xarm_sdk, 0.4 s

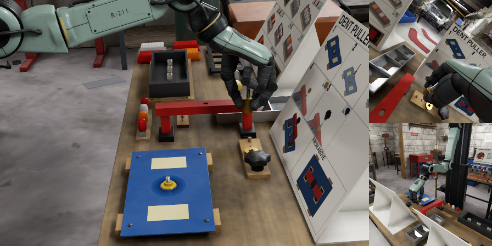R 673 -50 106, 0 0 -100, 97 -26 0, 10, tips 20 38 149, 31 68 150, 8 67 150, -13 52 67. Camera 262 -1073 534, 24 89 -39, 96 -28 -5
arm.set_servo_cartesian([673.1, -49.8, 106.2, 179.8, 0.2, 74.9])
arm.set_gripper_position(75)
arm.move_thumb(19.8, 38.1, 148.5)
arm.move_index(30.6, 67.9, 150.5)
arm.move_middle(8.0, 67.0, 149.6)
arm.move_ring(-13.3, 51.9, 67.0)

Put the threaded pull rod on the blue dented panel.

arm.set_servo_cartesian([634.8, -75.1, 107.0, 179.7, 0.1, 82.1])
arm.set_gripper_position(0)
arm.move_thumb(21.4, 50.5, 145.3)
arm.move_index(28.9, 60.0, 147.6)
arm.move_middle(7.7, 62.9, 147.7)
arm.move_ring(-13.2, 52.0, 67.0)
